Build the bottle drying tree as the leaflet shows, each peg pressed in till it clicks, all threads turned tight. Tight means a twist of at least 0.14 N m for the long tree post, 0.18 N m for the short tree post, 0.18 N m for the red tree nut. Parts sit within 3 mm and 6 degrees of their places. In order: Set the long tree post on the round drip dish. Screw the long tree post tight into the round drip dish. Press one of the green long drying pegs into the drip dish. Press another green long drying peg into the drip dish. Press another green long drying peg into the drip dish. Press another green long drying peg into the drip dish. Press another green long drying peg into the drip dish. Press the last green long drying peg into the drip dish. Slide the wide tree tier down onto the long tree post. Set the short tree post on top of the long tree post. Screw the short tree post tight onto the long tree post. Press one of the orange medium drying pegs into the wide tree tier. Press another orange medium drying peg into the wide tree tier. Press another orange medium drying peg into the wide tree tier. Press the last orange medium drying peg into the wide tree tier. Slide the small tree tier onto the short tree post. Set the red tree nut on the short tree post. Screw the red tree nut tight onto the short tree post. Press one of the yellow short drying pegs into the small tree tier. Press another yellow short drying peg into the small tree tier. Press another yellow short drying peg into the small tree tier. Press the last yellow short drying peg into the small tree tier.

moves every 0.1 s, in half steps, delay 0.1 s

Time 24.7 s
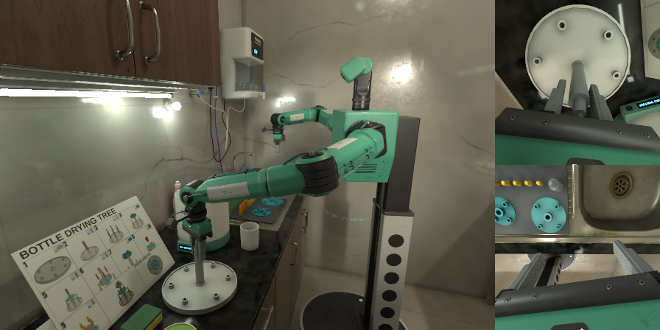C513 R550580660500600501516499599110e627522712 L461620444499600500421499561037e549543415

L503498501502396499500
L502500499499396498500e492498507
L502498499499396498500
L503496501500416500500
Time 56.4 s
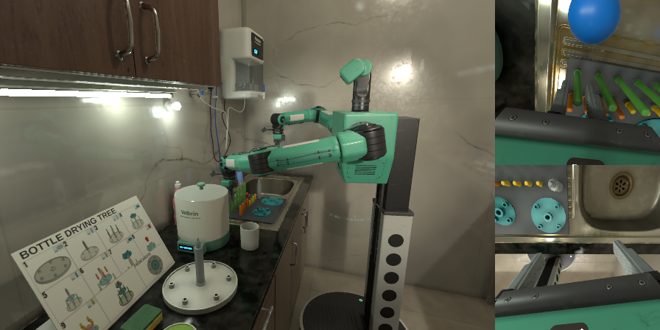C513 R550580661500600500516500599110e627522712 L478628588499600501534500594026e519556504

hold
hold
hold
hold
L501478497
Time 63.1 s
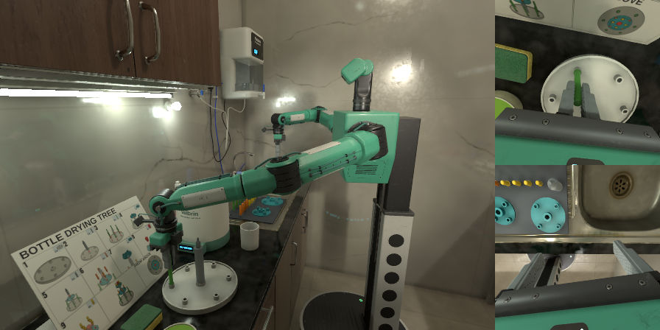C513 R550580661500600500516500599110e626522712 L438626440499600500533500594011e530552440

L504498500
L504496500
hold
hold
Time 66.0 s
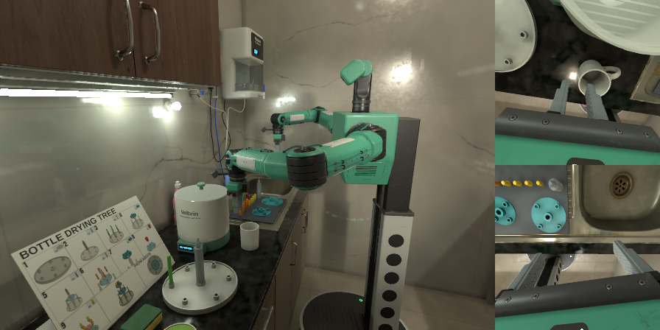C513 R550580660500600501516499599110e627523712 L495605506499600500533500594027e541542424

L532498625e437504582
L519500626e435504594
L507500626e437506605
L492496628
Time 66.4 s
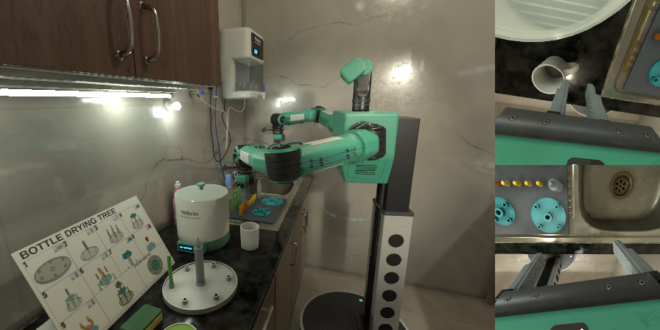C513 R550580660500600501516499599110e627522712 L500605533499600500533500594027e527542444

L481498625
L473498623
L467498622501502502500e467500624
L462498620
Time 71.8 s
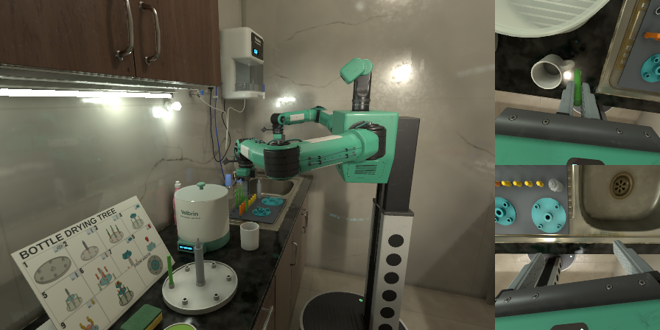C513 R550580660500600500516500599110e627522712 L500599522499600501534500594011e535540431

L442496386
L430496393500498500500
L417496403
L408496408
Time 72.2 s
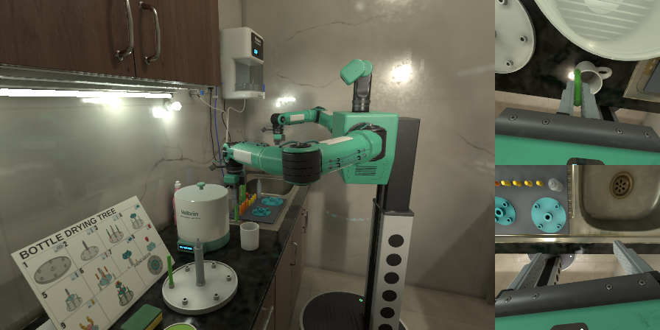C513 R550580660500600500516499599110e627523712 L486598497500600501533499594011e543539422

L404496413e494492506
L403496415
L401494419
L404502420
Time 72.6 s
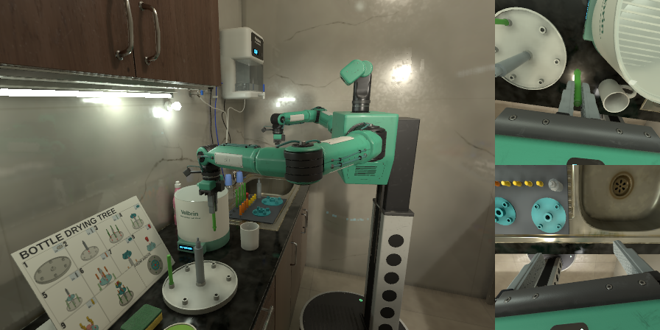C513 R549580660500600501516499599110e627523712 L464597479500600501533499594011e540538424

L412526426
L424554438
L451570461e475528540
L479574484e484528528
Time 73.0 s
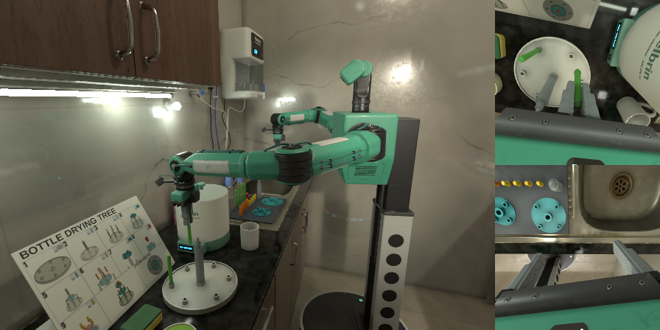C513 R549580660500600501516499599110e627522712 L446605464500600501533499594011e534543432

L496568498e492530518
L503558501e495530515
L501528502e494516513
L503510501e492504510
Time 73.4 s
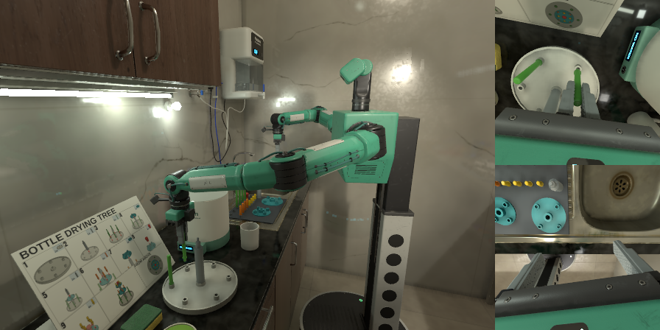C513 R550580660500600500516499599110e627522712 L445619463499600501533500594011e534548434

Le497502507
hold
hold
hold
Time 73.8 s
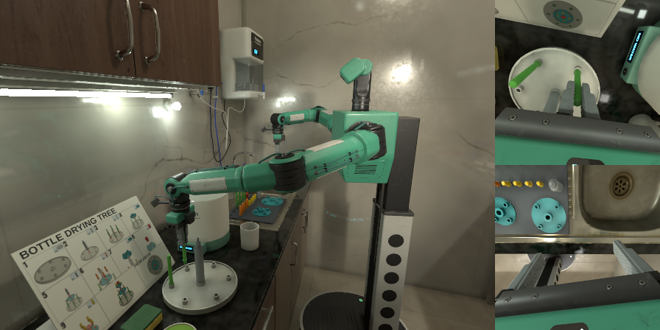C513 R550580660500600501516499599110e627522712 L445619463499600501533500594011e534548434

hold
L504498502
L502498503
hold
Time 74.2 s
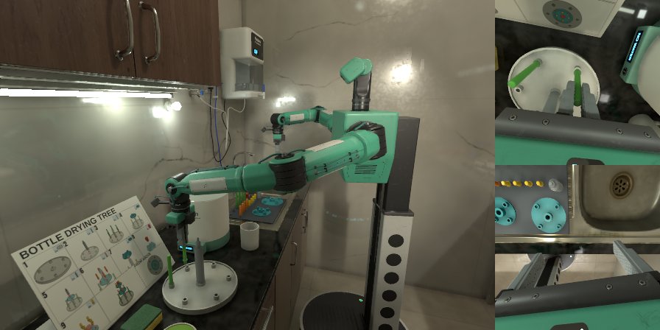C513 R550580660500600501516499599110e627522712 L445619463499600501533500594011e533548434

L503498501
hold
hold
L510506497
L514514496
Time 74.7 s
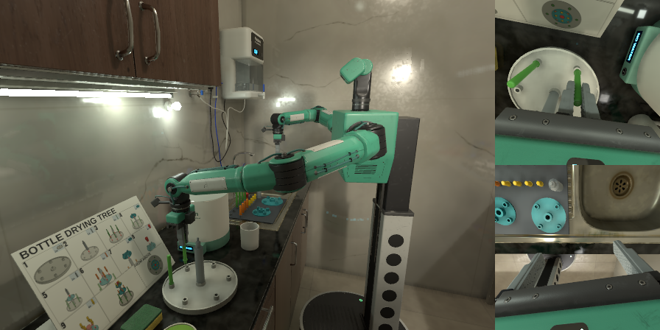C513 R549580660500600501516499599110e627522712 L445620463499600501533500594011e534548434

L511518496
L505516497
L502514499
L503514501
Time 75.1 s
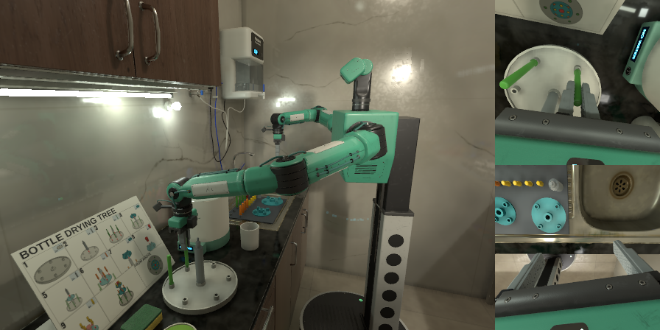C513 R550580660500600501516499599110e627522712 L446624463499600501533500594011e534550433

hold
hold
hold
L503518498
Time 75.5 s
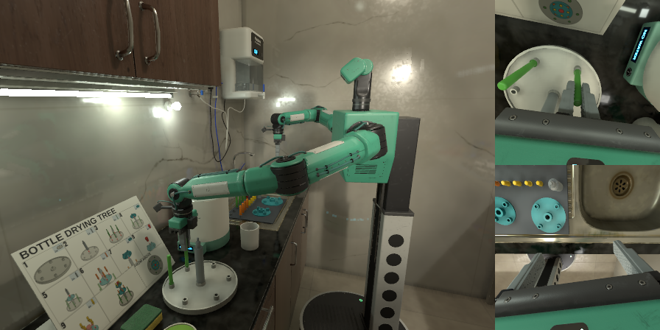C513 R550580660500600500516499599110e627522712 L446624463499600500533500594011e534550434

L503528498
L504530500
L504536500
L503536498
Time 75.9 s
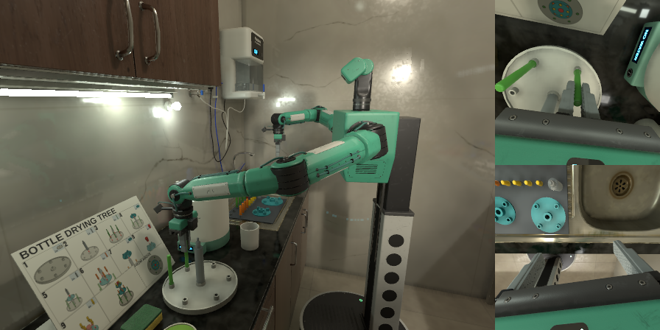C513 R550580661500600500516500599110e627522712 L446626463498600500533501594011e534551434

hold
L503520498
L503512498
L503502498
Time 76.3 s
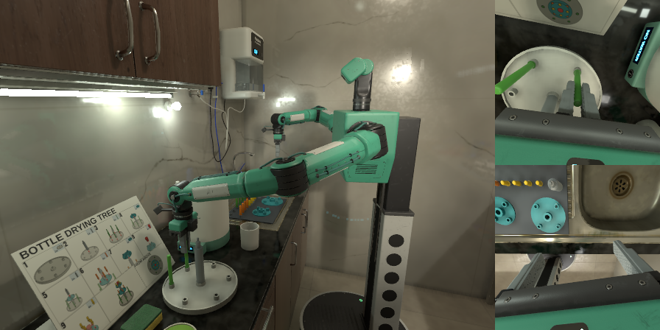C513 R550580661500600500516500599110e626522712 L446626463499600500533500594011e534552434

L503496498
L504494500
hold
hold
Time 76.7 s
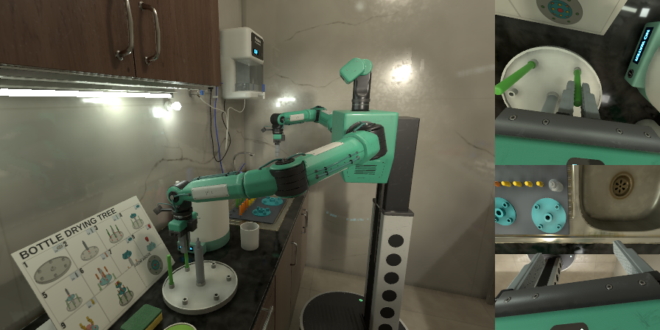C513 R549580660500600501516499599110e627522712 L446626463499600501533500594011e535551434

hold
L503494498500500500513
hold
hold
hold
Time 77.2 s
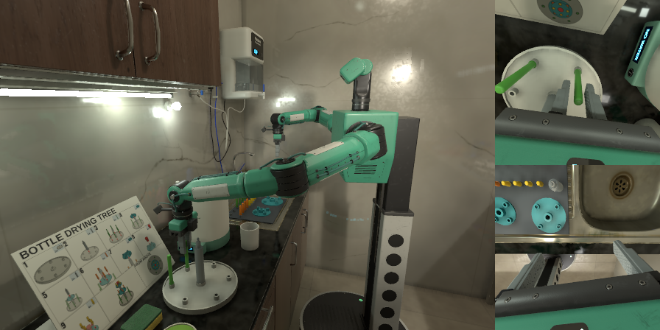C513 R550580660500600501516499599110e627522712 L447625463499600501533500594024e535551433

L501496502
L503484501e493488504
L502466499
L503452498
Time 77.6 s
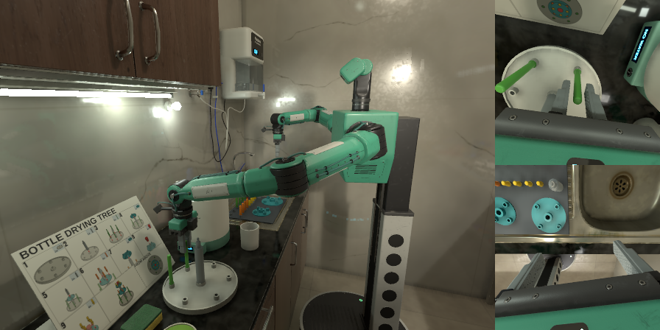C513 R549580660501600501516499599110e627522712 L446623463499600501533500594024e535549433

L505442501
L520428514
L538422533500500500503
L566448556e519478473
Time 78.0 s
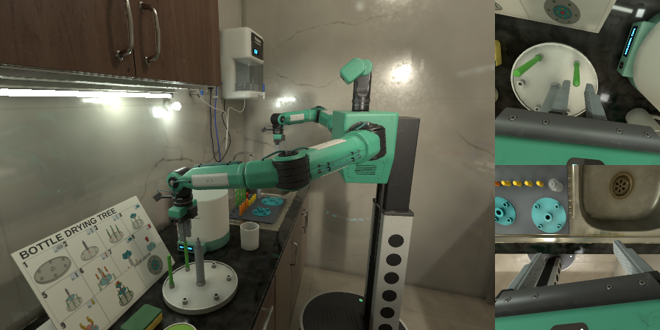C513 R549580660501600501516499599110e627522712 L449610465499600501533500594025e537543428

L589482575e524486470
L598498584
L601502584
L599502585
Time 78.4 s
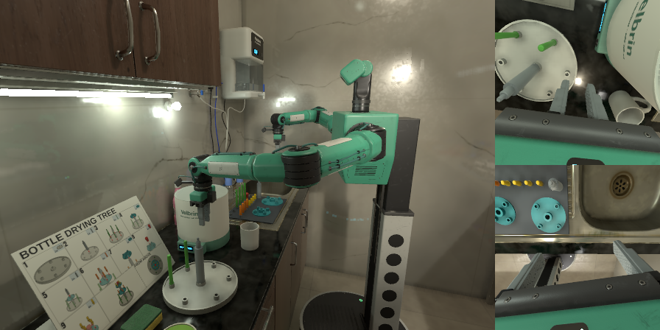C513 R550580660501600501516499599110e627523712 L467605481498600500533500594027e542541422

L599504585
L595504590
L589504596e479502524
L580504604e467502538
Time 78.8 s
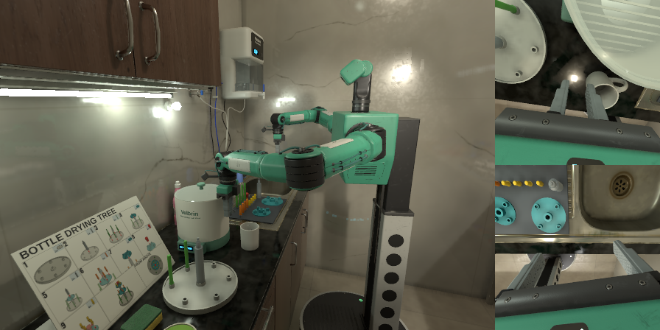C513 R550580660500600501516499599110e627522712 L488606500498600500533500594027e541542423

L570504610e457510553
L557504615e449514570
L542500622e443510585
L529504623e441508600
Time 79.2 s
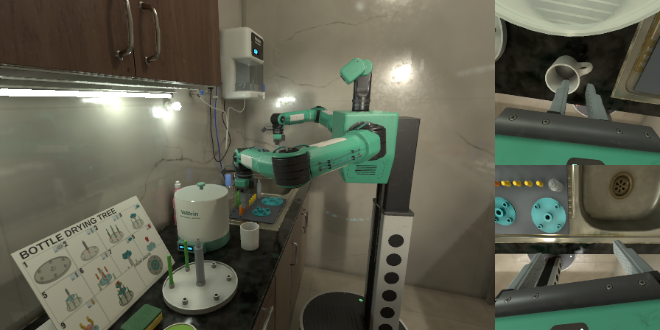C513 R549580660500600501516499599110e627522712 L502607524499600501533500594027e531544438

L513504625
L498500627
L487500626
L475502622
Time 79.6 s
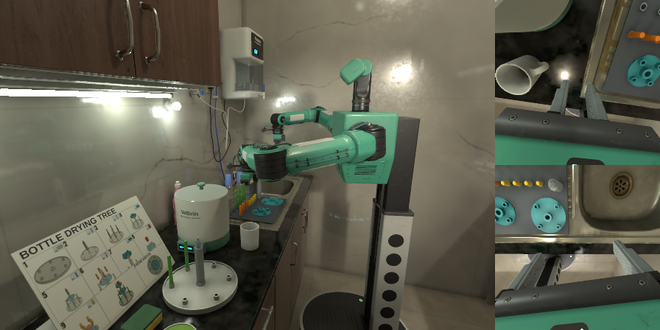C513 R549580661500600501516499599110e627522712 L503608552499600500533500594027e520546463

L466502620e476502624
L462502620e484502630
L462502620e493502630
L461502618
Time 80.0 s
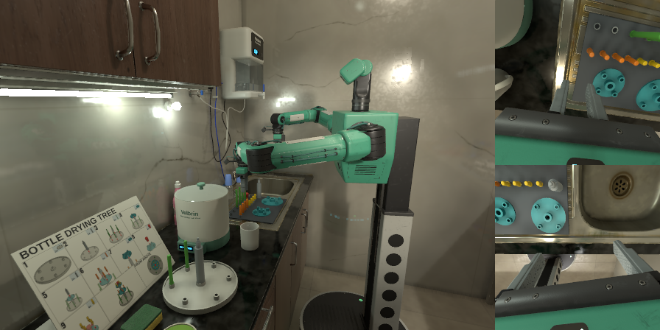C513 R549580661500600501516499599110e627522712 L496609579500600500533500594027e516547491

L460502617501502502500
L463504606
L469510588
L479520554
